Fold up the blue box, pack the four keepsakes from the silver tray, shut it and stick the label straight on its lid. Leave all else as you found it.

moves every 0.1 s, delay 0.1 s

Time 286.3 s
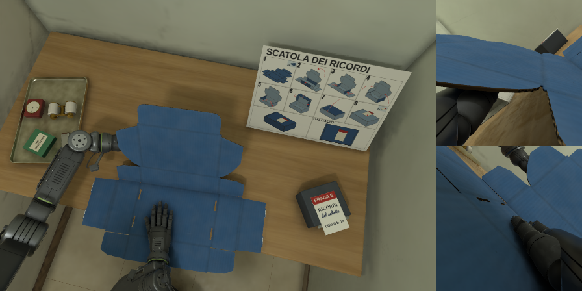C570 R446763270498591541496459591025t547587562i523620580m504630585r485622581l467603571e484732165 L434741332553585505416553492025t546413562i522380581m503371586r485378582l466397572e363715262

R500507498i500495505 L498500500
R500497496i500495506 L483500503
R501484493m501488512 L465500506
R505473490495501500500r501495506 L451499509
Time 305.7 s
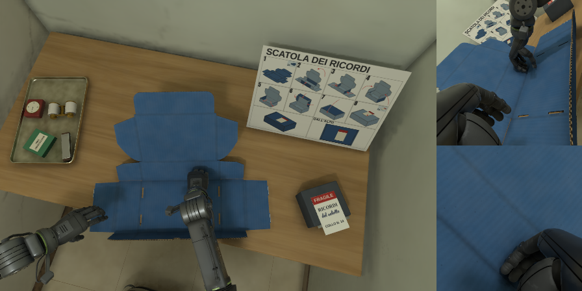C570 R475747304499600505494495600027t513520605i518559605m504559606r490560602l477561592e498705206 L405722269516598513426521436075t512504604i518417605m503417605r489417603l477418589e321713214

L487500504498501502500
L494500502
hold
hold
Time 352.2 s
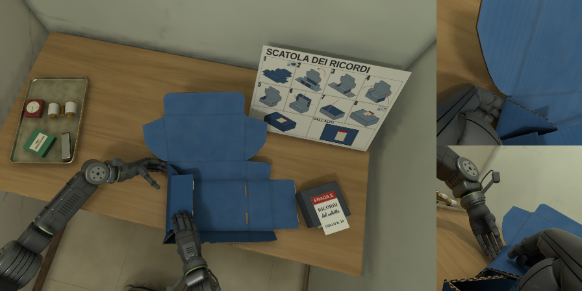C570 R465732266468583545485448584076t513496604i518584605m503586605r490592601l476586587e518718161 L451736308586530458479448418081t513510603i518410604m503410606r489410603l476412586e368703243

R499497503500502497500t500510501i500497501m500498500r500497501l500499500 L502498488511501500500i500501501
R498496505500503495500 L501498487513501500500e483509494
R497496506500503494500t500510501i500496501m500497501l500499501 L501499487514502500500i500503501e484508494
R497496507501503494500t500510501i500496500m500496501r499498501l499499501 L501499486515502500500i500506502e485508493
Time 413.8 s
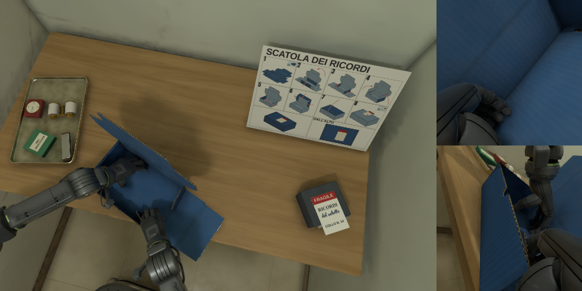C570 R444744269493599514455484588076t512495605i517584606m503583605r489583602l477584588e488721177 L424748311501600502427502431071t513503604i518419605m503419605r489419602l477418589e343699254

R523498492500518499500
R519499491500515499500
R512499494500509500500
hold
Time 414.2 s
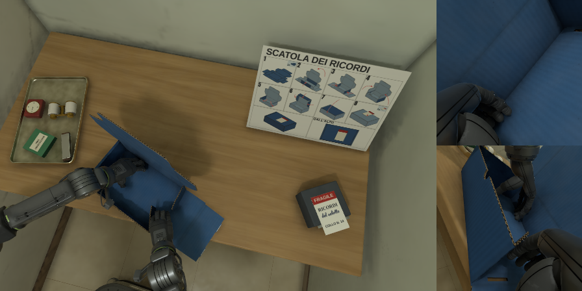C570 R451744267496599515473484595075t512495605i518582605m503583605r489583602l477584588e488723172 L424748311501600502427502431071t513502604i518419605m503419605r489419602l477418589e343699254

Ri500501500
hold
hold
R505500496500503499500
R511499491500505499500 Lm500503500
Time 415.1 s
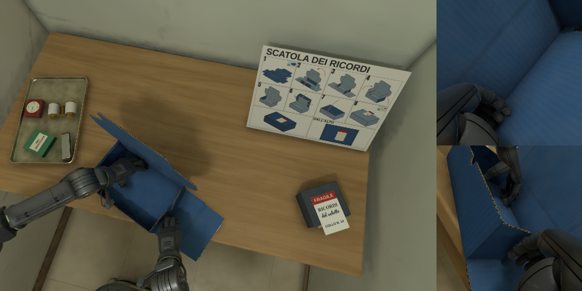C570 R457743263497599516483484597076t512495605i518583605m503583605r489583602l477584588e489723167 L424748311501600501427502431071t513503604i518419605m503419605r489419602l477418589e343699254

R506500489 Lt504498501
R502500494
hold
hold
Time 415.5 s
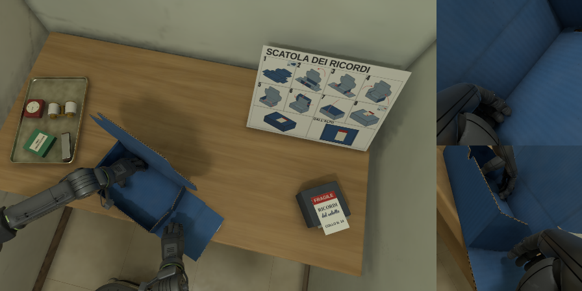C570 R459744259497599516487484598076t512495605i518583605m503583605r489583602l477584588e491723162 L424748311501600502427502431071t513503604i518419605m503419605r489419602l477418589e343699254

hold
R514499484500497500500e511492481
R529499469501493500500
R540499456502491500500
R542498454503490501500
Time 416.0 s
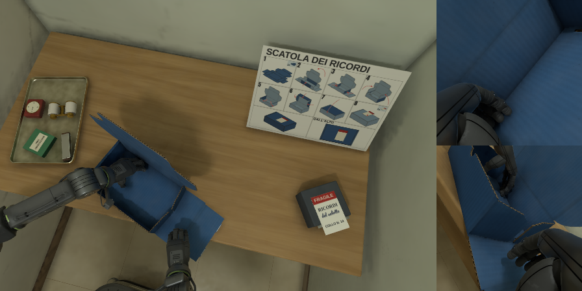C570 R465743253497599516482483597076t512495605i518583605m503583605r489583602l477584588e494720157 L424748311501600502427502431071t513503604i518419605m503419605r489419602l477418589e343699254

R542498454502490501500
R541500456502490501500 Lt504497500
R535509463503491501500
R527521473505493501500 Lt504497501m501502500
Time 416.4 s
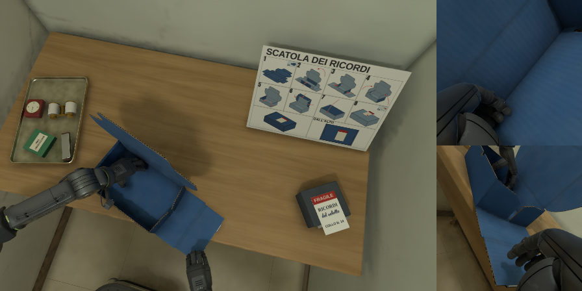C570 R479743237494598519471480593076t512495605i518583605m503583605r489583602l477584588e507701138 L424748311501600502427502431071t512503604i518419605m503419605r489419602l477418589e343699254

R516532485506496502500
R508539495506499502500
R499536504506500502500
R492527511505500501500
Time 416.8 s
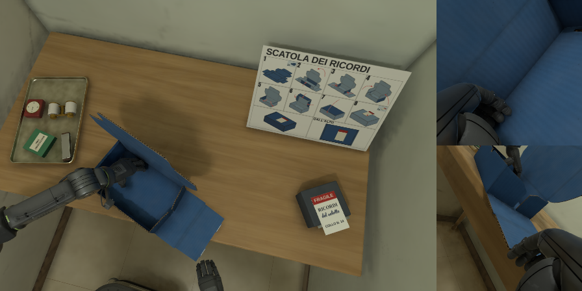C570 R485754233490596526467473590076t512495605i518583605m503583605r489583602l477584588e511691133 L424748311501600501427502431070t512502605i518419605m504420605r489419602l477418589e343699254

R486513515
R484498516502500500500
R490480514502499501500
R496465512503497501500m502504500 Lt506497501m500501501
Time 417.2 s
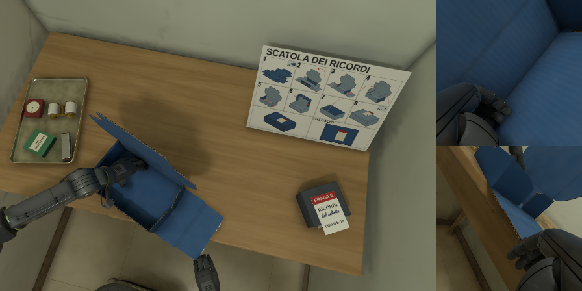C570 R481758237489595530467468589073t512495605i518582606m501579606r489583602l477584588e507700135 L424748311500600502427501431070t510503605i518419605m503420605r489419602l477418589e343699254

R498457513504496501500m502506500
R498455515504495501500i499502499m503507499e511485508 Lt508497500m500500501
R496456519506494502500m502506499e509490511 Lt508497500
R495458523507491503500m501505499e506497516 Lt508497500
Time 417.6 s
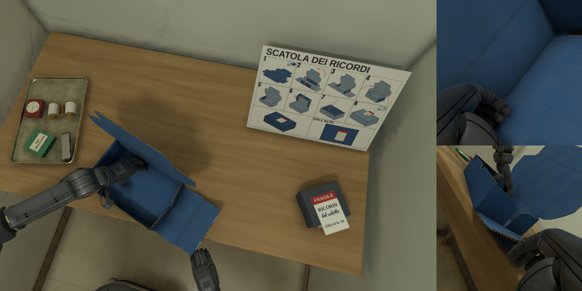C570 R481744242486593534464464586075t512495605i518583605m504582606r489583602l477584588e510696137 L423748311501600502427502431070t511502605i518419605m503420605r489419602l477418589e343699254

R493461527508489504500m500504499
R490465531508488505500i500499501
R488470534508487505500
R487474537509485505500m499501500 Lt508498501m500501500
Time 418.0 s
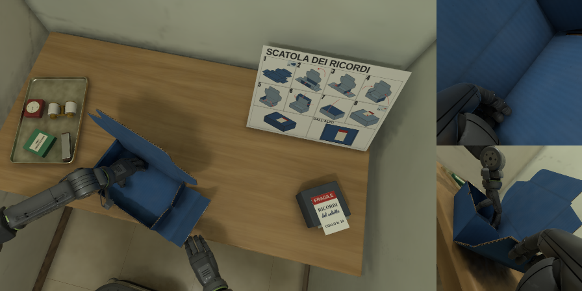C570 R478731251477589539456454577077t512495605i517584605m504585605r489583602l477584588e511697143 L423748311501600502427502431070t512502604i518419605m503419605r489419602l477418589e343699254

R487478540508483506500 Lm501500500
R487482542508482506500
R487487544507482506500m499500500 Lm500500501
R486491544507482506500
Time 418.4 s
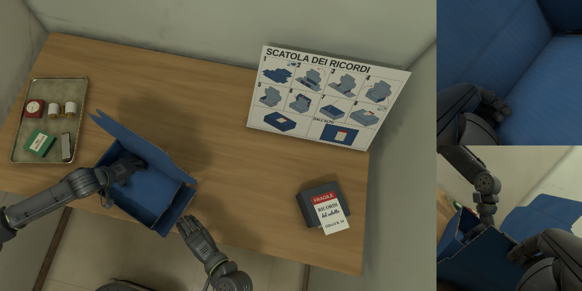C570 R473724265463583541445444562076t512495605i517582606m504585605r489583602l477584588e506707159 L423748311501600502427502431070t512502605i518419605m504419605r489419602l477418589e343699254

R485495539507485507500i500502499m500498500
R483498533508490508500 Lm499500500
R482503528507494508500i500503499
R482506525506496507500
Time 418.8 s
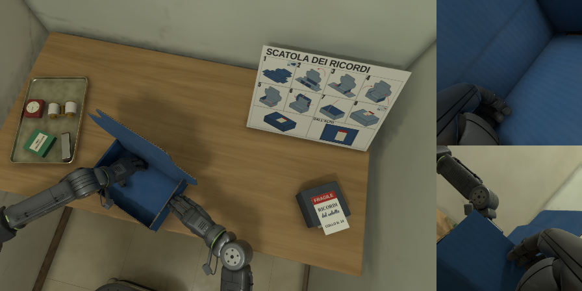C570 R468722279448575541441434547075t512495605i517582606m503584605r489583602l477584588e498712178 L423748311501600502427502431070t513502605i518419605m503420605r489419602l477418589e343699254

R482510522504498504500
R481513519i500502499
R481517516 Lm500499500
R483520513
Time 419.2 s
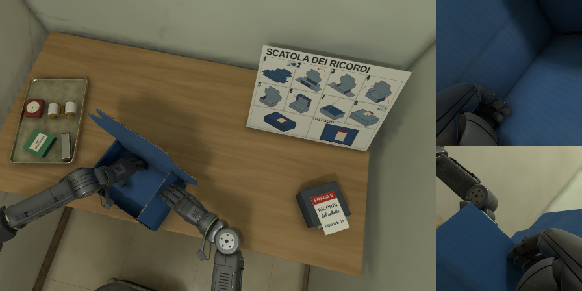C570 R461726286443570542443429542077t512495605i518585605m503583605r489583602l477584588e490715187 L423748311501600502427501432070t512502605i518419605m503419605r489419602l477418589e343699254

R488516508i500499501 Lt508499500
Ri500498501
R498503501m499497501
hold
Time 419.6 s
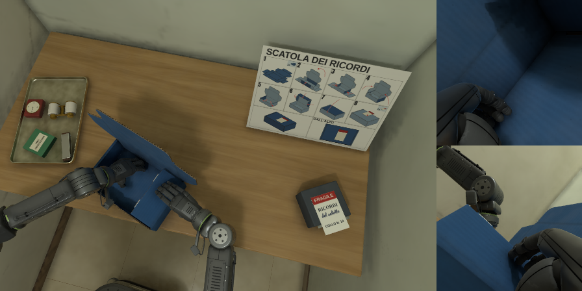C570 R458730289443570543443429542077t512495605i518584605m504585605r489583602l477584588e486716190 L423748311501600501427501432070t513502604i518419605m504419605r489419602l477418589e343699254

hold
Rm499496501
Rt500504499i500494500m500494500r500494500l500498501
R500501501499499499500t500510500i500488500m500488500r500488500l500493503 Lt507500500m500500501
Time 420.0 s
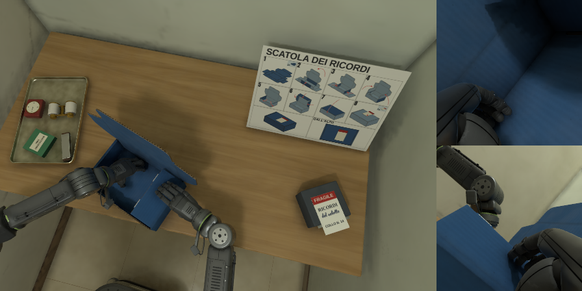C570 R458730289443571543443429542076t512495605i518583605m503584605r489583602l477584588e486716190 L423748311501600501427501432070t513502604i518419605m504419605r489419602l477418589e343699254

R500502501498499498500t500510500i500488500m500488500r500488500l500493503
R500502502t500511500i500488500m500488500r500488500l500492503
R501503501498499497500t500510500i500487500m500488500r500488500l500490501 Lt507500500
R501503501498499497500t500510500i500489500m500488500r500495500l500487501
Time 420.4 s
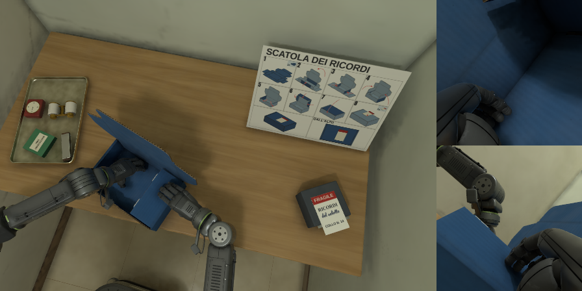C570 R458731289444572541442430542052t512508605i518571605m503573605r489568602l477575592e486716191 L423748311501600502427502431070t513502604i518419605m504419605r489419602l477418589e343699254

R501503501497499497500t500508500i500495500m500490500r500495500
R501503502497499497500t500503500i500495500m500495500l500496500
R501503502498499497500t500503500i500496500m500494500l500498500 Lm499500500
R501503502498499497500t501508498i500494499m500496499 Lt506500501
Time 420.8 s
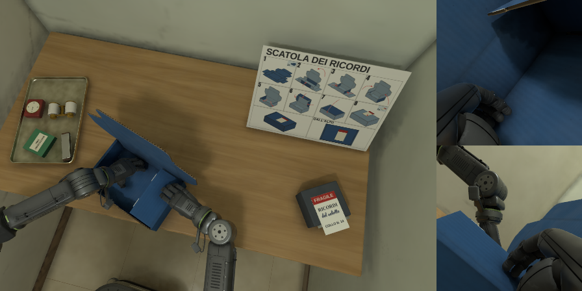C570 R458731290446575539439433543037t512516605i518564605m503566606r489562602l477564592e487715192 L423748311501600502427502431070t514502604i518419605m504419605r489419602l477418589e343699254

R501504502498499497500t502521494i500488497m500492498 Lt505500501
R501503501498499497500t503528490i499482496m500489497
R500503501498499497500t501517495i499488498m500493499r500495500l500495500
R499502502498499497500t500505499i500495499m500498500r500493500l500494500
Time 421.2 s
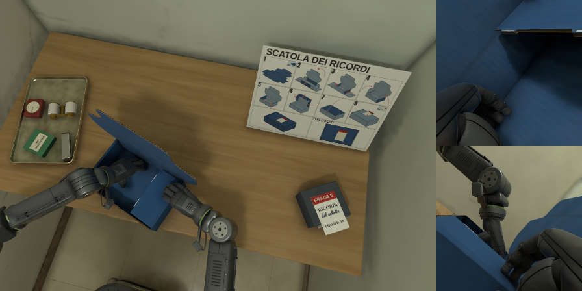C570 R459732290448577537437436544017t514527602i517556604m503558604r489561602l477563592e487713193 L424748311501600501427501431070t513503605i518419605m503420605r489419602l477418589e343699254

R498502503498499498500t499497501i501500500m500502501
R499503503498499498500t499497501 Lm501499500
R498506503497499497500t498496501i500502501m500502501
R498510502496500495500t499496501
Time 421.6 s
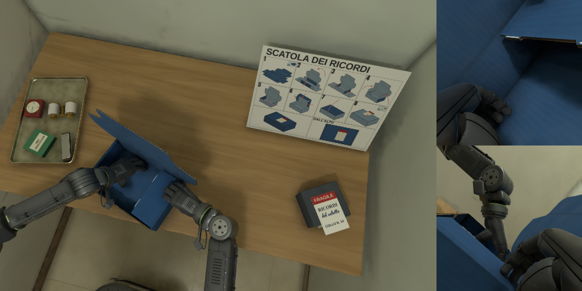C570 R459733291449579534435438544021t514525603i518556604m503559605r489555602l477557592e487712195 L424748310501600501427501431070t513502605i518419605m503419605r489419602l477418589e343699254

R497511502496500494500m500501500 Lt505500499
R498509501t500498500i500501500m500501500r500499500
Rt500498500r500499500 Lm501500501
Rr500499500 Lt504500500
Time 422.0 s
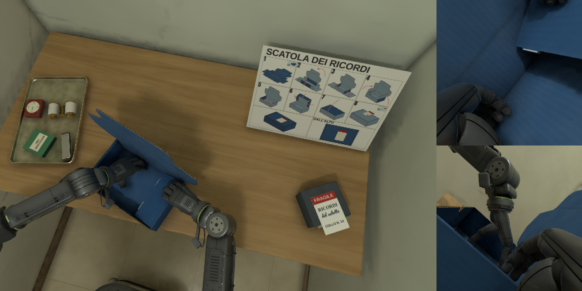C570 R458735291453582532431443545027t513521604i518559605m503560605r489557602l477557592e487711196 L423748310501600501427501431070t514502604i518419605m503419605r489419602l477418589e343699254

Rm500501500r500499500
Rt500499500r500499500
R499506500498500499500r500499500
R499510500497500496500 Lt503500501m500500501
R498513501495500494500i500499500r500499500
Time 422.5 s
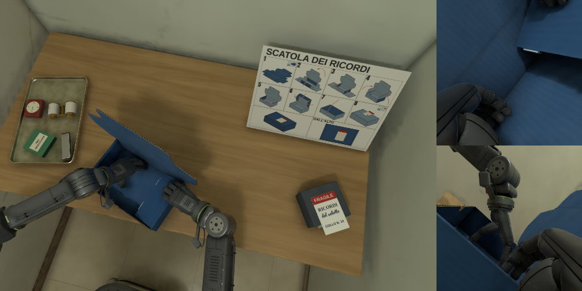C570 R458735291453583532431444546029t513519604i518560605m503561605r489558602l477557592e487711196 L423748311501600502427502431071t514502604i518419605m504419605r489419602l477418589e343699254

R498514501494500492500
R497513502493500491500t500501500m500499500r500499500 Lt502500500
R498511501493501491500t500503500i500497500m500498500e504492506
R498509501494501492500t501505500i500496500 Lm500501500
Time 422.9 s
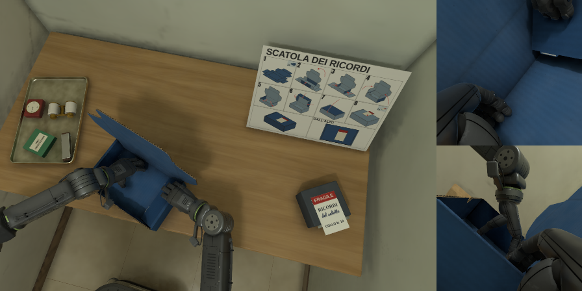C570 R458739292460588527427452548031t512519604i518561605m503562605r489560603l477558592e487710198 L423748311501600502427502431070t514502605i518419605m504419606r489419602l477418589e343699254

R499508500494501492500
R499508501494500493500t501503500i500498500
R499508501494500492500t500501500
R499507501495500494500m500501500 Lm500500499
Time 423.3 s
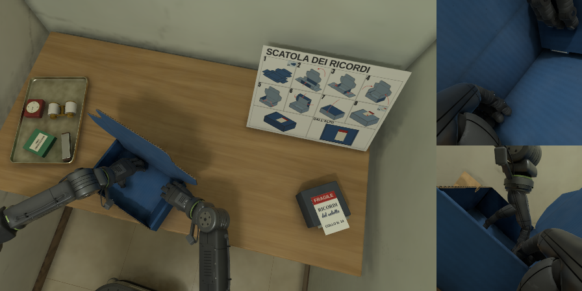C570 R458741292469593521423462552028t513520604i518559606m503560605r489560603l477558592e489707199 L424748311501600502427502431071t513503604i518419605m503419605r489419602l477418589e343699254

Rt499500500i500499499 Lm500500499
Ri499500500 Lt502499500m501500500
Lm500500501
R500501499m500499500
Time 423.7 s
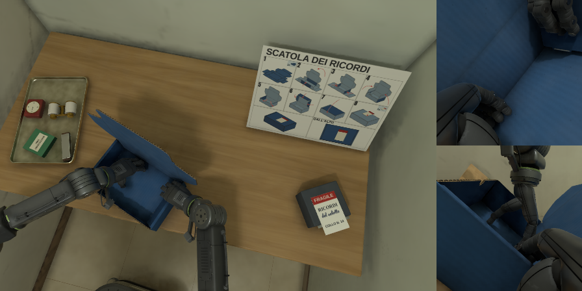C570 R457743292474595517421469553029t512519604i518560605m503561605r489560603l477558592e488706201 L424748311501600501427501431070t513502604i518419605m503419605r489419602l477418589e343699254

Rt501500500i500499500
R500502499499500498500t501508499i500495499m500497500r501497499
R500503499497500496500t502521494i500489497m500494498r501496499l500498499
R500504499495500493500t502524492i500488496m500494498l500497499 Lt501499501
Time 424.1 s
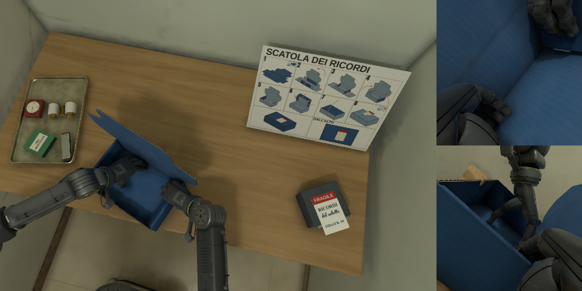C570 R457743292474595517421469553029t513519604i517560606m503560605r489560603l477558592e488706201 L423748310501600502427502431070t513502604i518419605m503419605r489419602l477418589e343699254

R500504499494500492500t502524492i500488497m500493498r500497499
R499504499494500492500i500488497r500496499 Lm500499500
R500505499494500492500t502523492i500487497l500498500 Lm501499500
R501506498494501491500t503525490i500485496m501493499 L497498497
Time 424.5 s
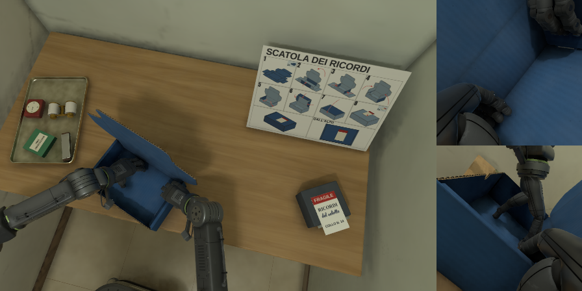C570 R458743292483598512418479554021t512524604i518557605m503557604r490558602l477557591e489704203 L424748310501600501428502431070t513502605i518419605m503419605r489419602l477418589e343699254

R502507498493501491500t503526489m501492498l500498500 L495483493
R502508497494501492500t503527488i499484495l500498500 L494468489
R502508497495500494500t503528488i499483495l500498500 L495457485t500501500e483485507
R503508497496500495500t503529487m500491498l500498500 L501459477500501500500t499501499
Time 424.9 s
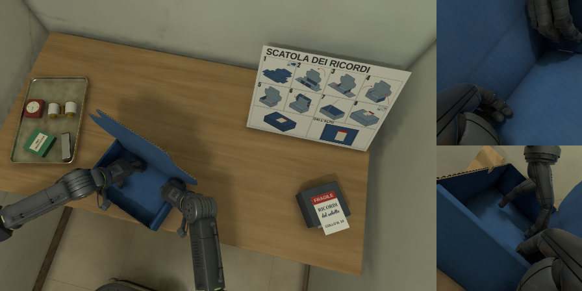C570 R458743292492599506417490555020t513524604i518556605m504557604r490557602l477555591e488702205 L422744309501600502428502431070t514501605i518419605m504419605r489419602l476418589e340698255

R503508497496500496500t504530486i499482494 L508466468500502499500
Rt504531485r500496499l501498500 L514476459501502499500
R504509496497500497500t504533484i499481493l500498500 L519483454501502499500
R504509496497501496500 L522488452501502499500
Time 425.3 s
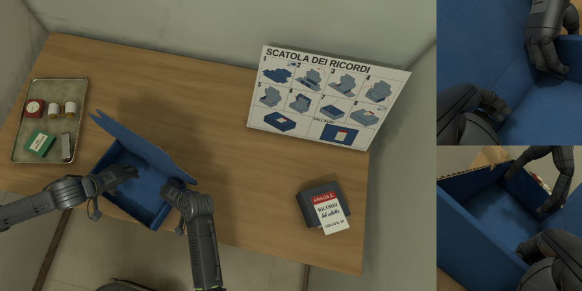C570 R458743292495600504417494555020t513524604i518556605m504557604r490557601l477555591e488701206 L423731299502600503427503432070t513502604i518419605m504419605r489419602l476418589e335695256

R504509496496501496500 L523489451501503499500
L523490451501503498500
L522490452501503498500e512498502
R502509498498500498500 L518492460e511492505
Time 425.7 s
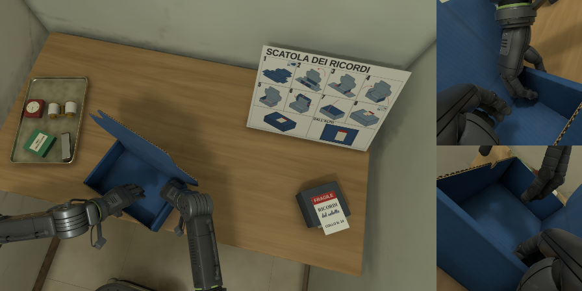C570 R458744291498600502417497556020t513524604i519555604m504557604r489556601l477554592e488700206 L431727283504600505425506434071t513502604i518419605m504419605r489419602l476418589e338697255

L511495476
hold
L501500498
hold
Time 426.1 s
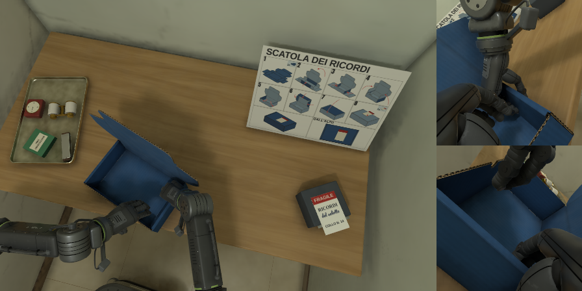C570 R459744291499600502417498555020t513523604i519555604m504556604r490556601l477553592e488700207 L436725272505600505424507435071t513502604i518419605m504419605r489419602l476418589e341695256

hold
hold
hold
L500501501
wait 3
R502504497500500501500
R502501497501500504500
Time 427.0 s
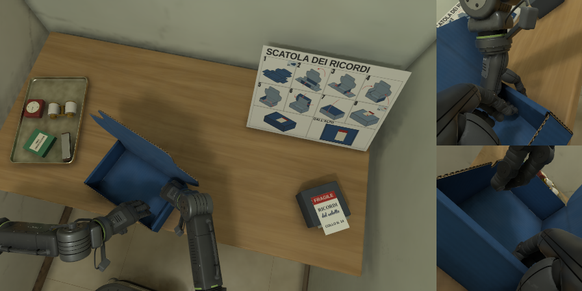C570 R459744291499600502417498555020t513523604i519555604m504556604r490556601l477553592e488700207 L436725273505600505424507435071t513502604i518419605m504419605r489419602l476418589e341696256

R502500497503500507500
R502499497505500509500
R502499497506501510500 L500499499
R502498497507501510500t504533484m500492497l500498500
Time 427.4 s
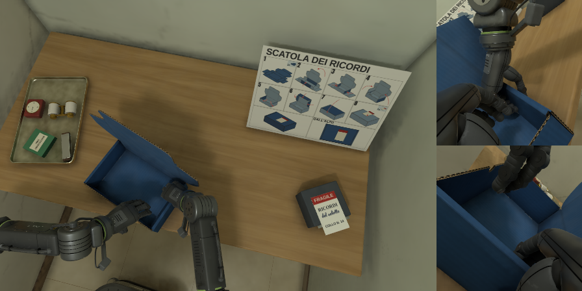C570 R459743291492600505417490555019t513524604i519555604m504556604r489556601l477554592e489702204 L436726273505600505424507435071t513502604i518419605m504419605r489419602l476418589e341696256

R501498498505501507500
hold
R499499499501500501500
R499499499t502531485i498480493m500491496r500496499l500497499
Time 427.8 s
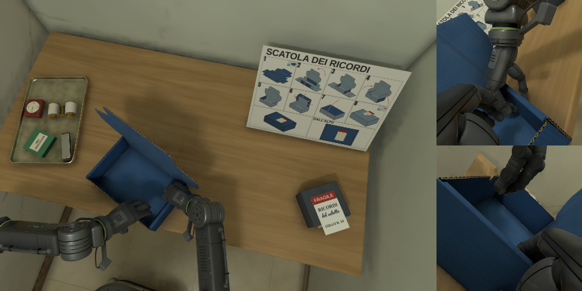C570 R459743291483598511419480555018t514525604i519556605m503556605r489556601l477554592e490704201 L436726273505600505424507435071t513502604i518419605m504419605r489419602l476418589e341695256

hold
hold
hold
hold
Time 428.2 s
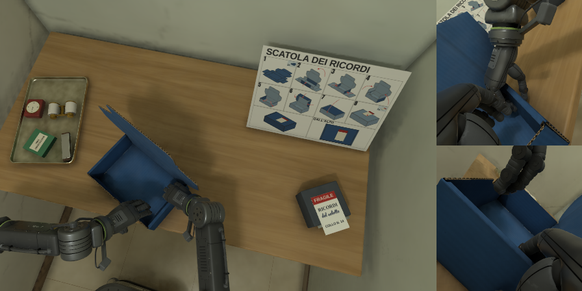C570 R459743291483598511419479555018t515525604i517556605m503555604r489554601l477552591e490704201 L436726273505600505424507435071t513502604i518419605m504419605r489419602l476418589e341695256

R499499499
Rt501530485i500479492l501499500
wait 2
R498499499500501500500t499516495i499489497m501496499r500498500l500499500 L499499499
R497498500500502499500t500501500i499500500m499500500r500499500
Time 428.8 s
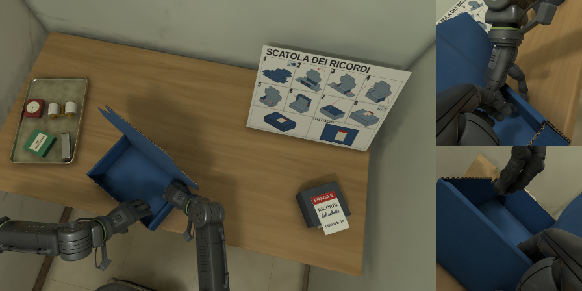C570 R459743291483598511419479555018t515525604i519556605m503555604r489554601l477553592e490704201 L436726273505600505424507435071t513502604i518419605m504419605r489419602l476418589e341695256

R496498500499503498500t500499500i499501500m500501500r500501500l500501500
R495499501498503497500t500499500i499502500m500502500r500502500l500502500
R496503501496503494500t500499500i500502500m500503500r500503500
R496506501494501491500t500499500i500503500m500503500r500503500l499503500
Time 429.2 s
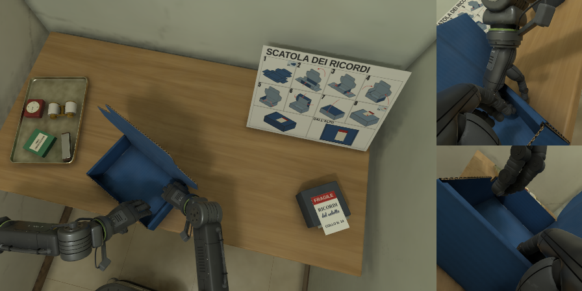C570 R458743291485598510420482557023t515522604i518558605m503557605r489556602l477554592e490704201 L436726273505600505424507435071t513502604i518419605m504419605r489419602l476418589e341695256

R497509501493500490500t499495499i500505500m500506500r500506500l500509500
R497509501493500490500i500505499m500506500l500509500
R498507500t498496499i500504499m501505500
Rt499499500m501502500
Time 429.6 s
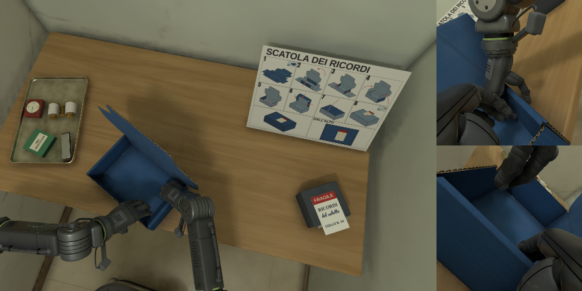C570 R458746291495600503419494559034t514517604i518564605m503563605r489562602l477561592e488702205 L436726273505600505424507435071t513502604i518419605m504419605r489419602l476418589e341695256

Rm500499500
Rt500501501i499500501
Rr501500501
Ri500498500
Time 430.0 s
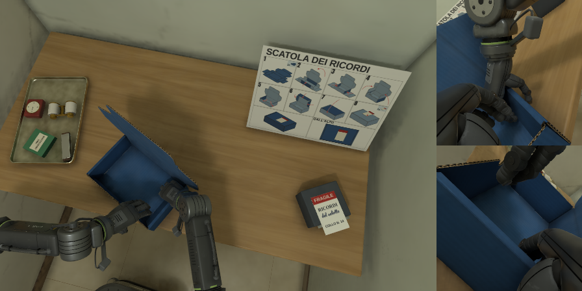C570 R458746291498600501419498559037t513516604i518566605m503565605r489563602l477564592e488702206 L436726273505600505424507435071t513502604i518419605m504419605r489419602l476418589e341695256

Ri500496500m500501500r500499500
R500499498t501514497i500493499m501497499r500497500l500498500
R501499497t502527492i500487498m501493499
R501499496t504535486i500482496m500490498
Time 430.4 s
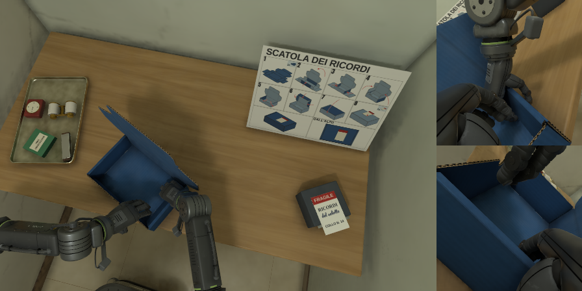C570 R458747291498600501419498559034t513518604i517564605m503565605r489562602l477563592e488702205 L436726273505600505424507435071t513502604i518419605m504419605r489419602l476418589e341695256

R501498496501499501500t503527488i500482495m500492498r500498500
R501498496502499502500t503527488i499478494m500488497r500493498l500496500
R502498497502499503500i499478493
R503498497503500504500t502526488i499478493m500488497r500494498l500495500
